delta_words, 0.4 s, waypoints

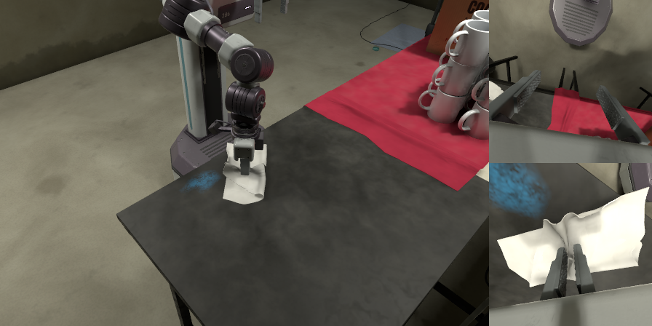R 3 671 674, 0 100 0, 9 0 100, 14. L 86 437 1153, 0 100 0, 75 0 67, 104. Camera 1407, 0 69 73, 100 0 0

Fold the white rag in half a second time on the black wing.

R down 5 tipaway 0 close 9 L right 0
